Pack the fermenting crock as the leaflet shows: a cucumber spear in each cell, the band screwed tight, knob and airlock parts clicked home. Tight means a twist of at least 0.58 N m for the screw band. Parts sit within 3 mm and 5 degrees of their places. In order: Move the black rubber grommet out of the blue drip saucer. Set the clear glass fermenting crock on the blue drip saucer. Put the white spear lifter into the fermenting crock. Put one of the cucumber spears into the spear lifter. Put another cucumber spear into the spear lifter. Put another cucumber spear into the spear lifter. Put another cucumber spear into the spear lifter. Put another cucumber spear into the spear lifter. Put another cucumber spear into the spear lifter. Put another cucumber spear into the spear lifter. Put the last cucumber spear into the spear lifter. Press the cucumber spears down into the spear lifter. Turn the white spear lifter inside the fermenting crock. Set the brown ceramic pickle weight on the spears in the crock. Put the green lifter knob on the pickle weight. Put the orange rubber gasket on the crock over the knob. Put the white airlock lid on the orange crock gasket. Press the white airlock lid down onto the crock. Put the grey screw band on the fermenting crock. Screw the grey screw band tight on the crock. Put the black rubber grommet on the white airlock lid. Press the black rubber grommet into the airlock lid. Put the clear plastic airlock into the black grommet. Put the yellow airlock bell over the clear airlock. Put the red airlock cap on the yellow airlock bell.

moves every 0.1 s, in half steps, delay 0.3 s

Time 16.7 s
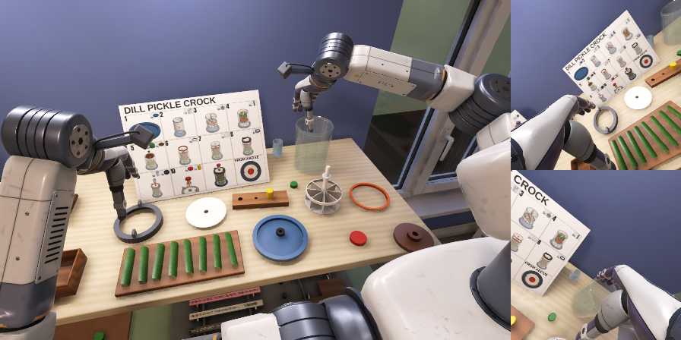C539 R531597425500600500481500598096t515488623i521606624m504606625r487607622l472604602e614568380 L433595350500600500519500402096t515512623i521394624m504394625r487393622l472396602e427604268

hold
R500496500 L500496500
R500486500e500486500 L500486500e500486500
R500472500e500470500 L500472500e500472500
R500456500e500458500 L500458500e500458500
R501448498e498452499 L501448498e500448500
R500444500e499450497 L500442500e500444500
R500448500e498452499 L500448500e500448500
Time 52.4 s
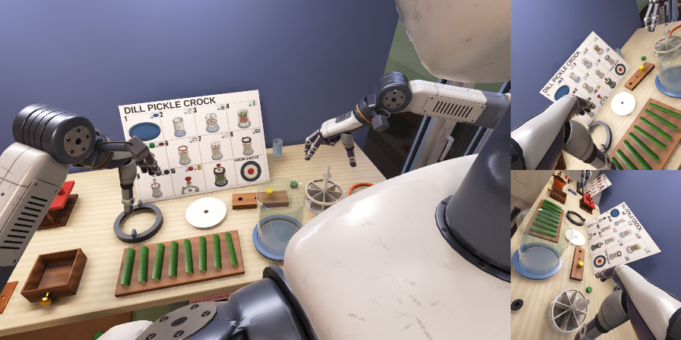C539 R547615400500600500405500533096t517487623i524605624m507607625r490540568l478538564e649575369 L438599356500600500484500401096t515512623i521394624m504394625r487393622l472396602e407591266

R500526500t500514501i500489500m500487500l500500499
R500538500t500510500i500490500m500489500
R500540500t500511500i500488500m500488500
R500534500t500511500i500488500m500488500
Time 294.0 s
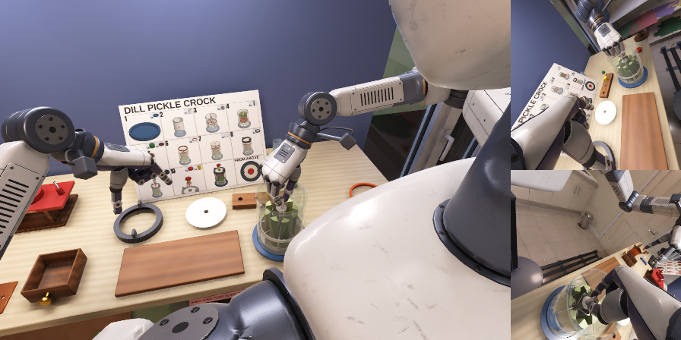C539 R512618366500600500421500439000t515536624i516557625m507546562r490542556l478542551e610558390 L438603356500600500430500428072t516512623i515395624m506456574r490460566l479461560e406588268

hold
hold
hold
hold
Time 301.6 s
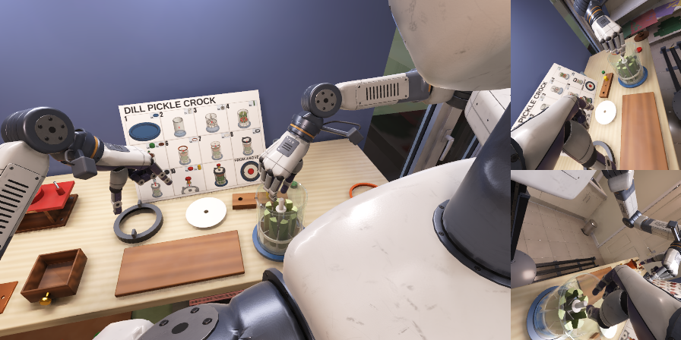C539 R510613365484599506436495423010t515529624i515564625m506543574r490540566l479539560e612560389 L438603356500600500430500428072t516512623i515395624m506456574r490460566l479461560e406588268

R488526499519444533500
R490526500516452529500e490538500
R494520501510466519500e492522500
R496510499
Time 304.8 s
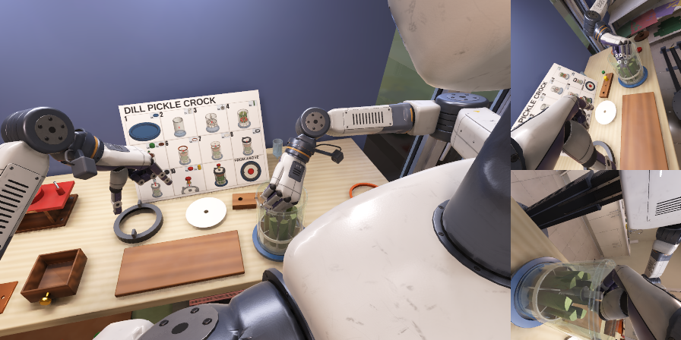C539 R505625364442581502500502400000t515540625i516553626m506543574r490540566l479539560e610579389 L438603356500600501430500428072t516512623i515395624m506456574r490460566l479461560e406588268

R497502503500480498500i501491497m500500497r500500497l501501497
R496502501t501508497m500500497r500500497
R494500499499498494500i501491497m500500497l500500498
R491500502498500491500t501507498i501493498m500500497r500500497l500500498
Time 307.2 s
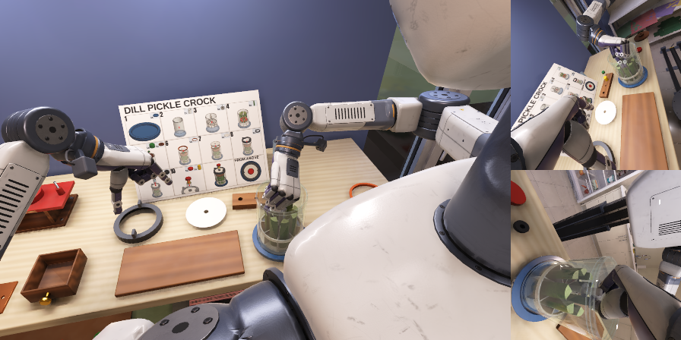C539 R505625364446584489529506405000t514540625i517550625m506544564r490542557l478541552e601579391 L438603356500600500430500428072t516512623i515395624m506456574r490460566l479461560e406588268

R501502506494500501500i501494498l500500501
R500500510492500500500t501505499i500498500
R500496508t502515495i502487495
R499490504498500500500m500500497r500500497l500500498
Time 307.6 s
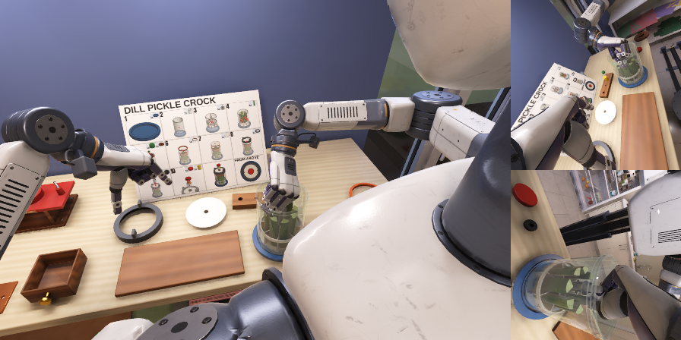C539 R505625364448584483538506408000t514540625i517550625m506544571r490541563l479539557e597579391 L438603356500600500430500428072t516512623i515395624m506456574r490460566l479461560e406588268

R500480502
R500474500m500500497l501501498
R500480500t502505499i501498499m500500497r500500497l501501498
R500492500t502504499i500499500m500500501r500501500l500500499
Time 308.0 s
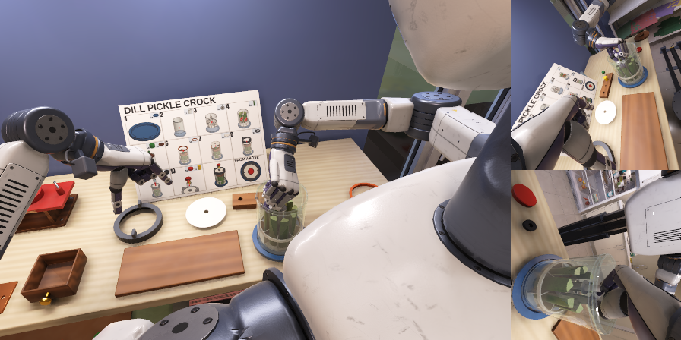C539 R504624365448583480538502408000t514541625i517550625m506544569r490541561l478540556e597579391 L438603356500600500430500428072t516512623i515395624m506456574r490460566l479461560e406588268

Rt502503499i500501500m500500503r500500503l500499502
Rt501503499m500500505r500500505l500499504
Rt501506498i500497499m500500504r500499504
Rt501505499i500499500m500500503
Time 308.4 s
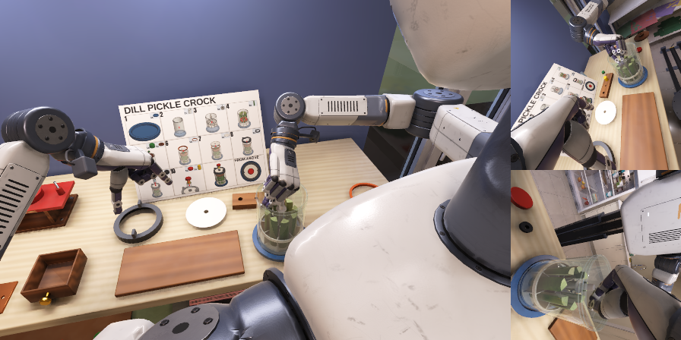C539 R505621365448583480538502408000t514539625i517550625m506544567r490541559l479540554e597578391 L438603356500600500430500428072t516512623i515395624m506456574r490460566l479461560e406588268

Rt501504499m500500502r500500502l500500501
Rt502509498i501495499r500500501
Rt502514495i502488495m500500497r500500497l500500498
Rr500500497l501501497
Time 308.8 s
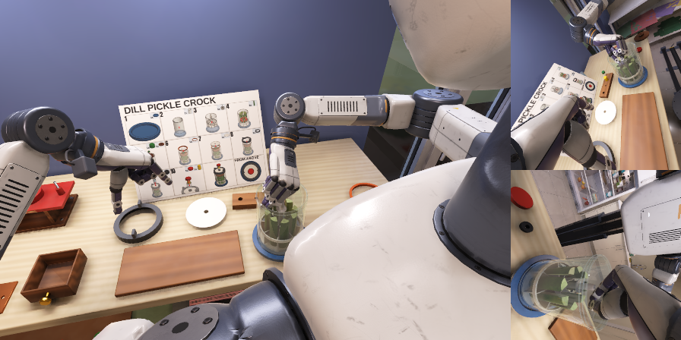C539 R505621365448583480538502408000t514540625i517551625m506544572r490540564l479539558e597578391 L438603356500600500430500428072t516512623i515395624m506456574r490460566l479461560e406588268

Rt502514495i502488495m500500497r500500497
Rm500500497r500500497l501501498
Rm500500497l500500498
Rm500500497r500500497l500500498
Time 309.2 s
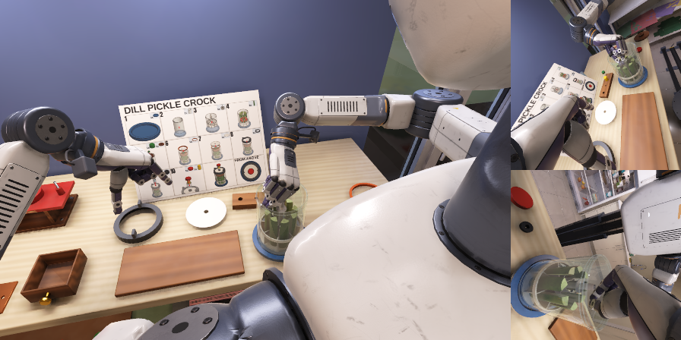C539 R505621365448583480538502408000t513542624i517551625m506544570r490540562l479540556e597578391 L438603356500600500430500428072t516512623i515395624m506456574r490460566l479461560e406588268

Rm500500497r500501497l500500498
Rm500500497l500501498
Rr499501498l500501498
Rm500501498r499501498
Rl500501499
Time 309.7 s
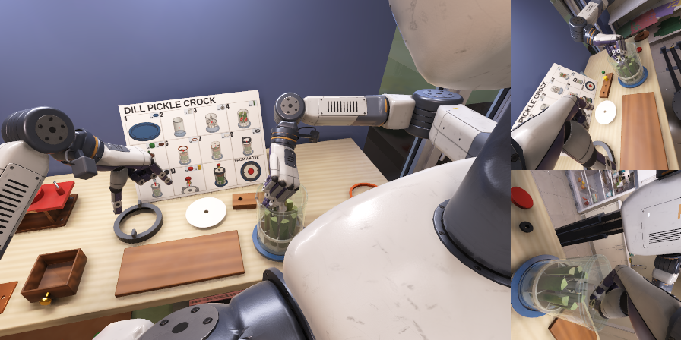C539 R505621365448583480538502408000t513542624i517551625m506544565r491541558l479540553e597578391 L438603356500600500430500428072t516512623i515395624m506456574r490460566l479461560e406588268

Rr500501499
Rr500501499
hold
Rr500501500
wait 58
R500502498500518500500e521496499
R503504495500536500500
R505504495500546500500
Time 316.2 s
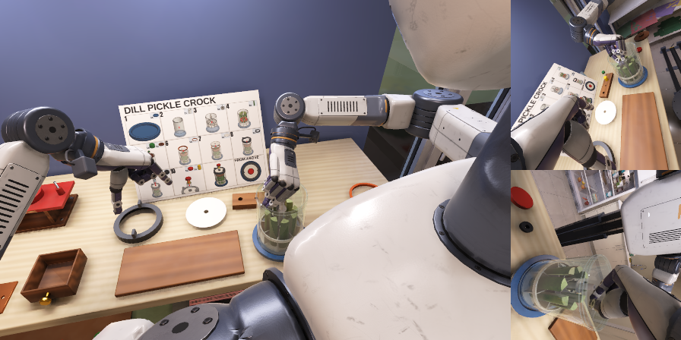C539 R505621365448583480538502408000t513542624i517551625m506545563r490543556l478542551e597578391 L438603356500600500430500428072t516512623i515395624m506456574r490460566l479461560e406588268

R506504493498542500500
R501510496498528501500e530498495
R499516498
R498516500
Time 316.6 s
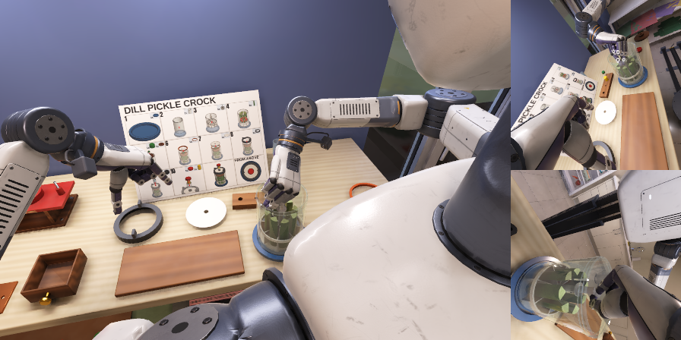C539 R505621365445583493516502401000t513542624i517551625m506545563r490543556l478542551e603578390 L438603356500600501430500428072t516512623i515395624m506456574r490460566l479461560e406588268

R500514500500500500500
R501510502
hold
R501504504498500500500
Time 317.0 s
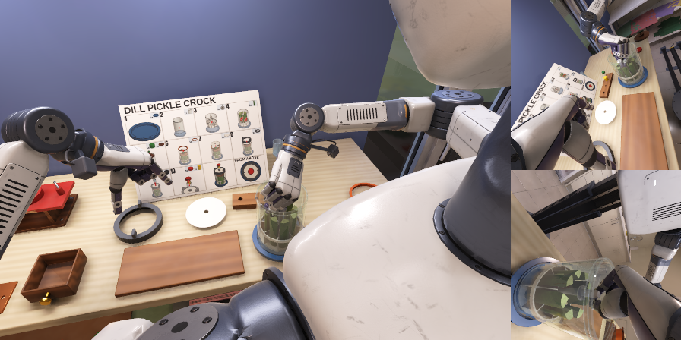C539 R505624364444583497507501400000t513542624i517551625m506545563r490543556l478542551e607578390 L438603356500600500430500428072t516512623i515395624m506456574r490460566l479461560e406588268

R498504508494500499500
R498504510492498498500
R498504508494494499500
R501504506496488499500
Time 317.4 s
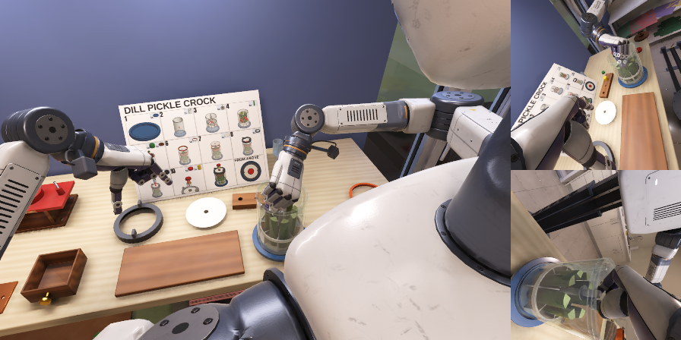C539 R505625365444583497507501400000t513542624i517551625m506545563r490543556l478542551e607579390 L438603356500600501430500428072t516512623i515395624m506456574r490460566l479461560e406588268

R501504504499482498500
R499504504500478498500
R499504504500478500500
R500504502502486500500
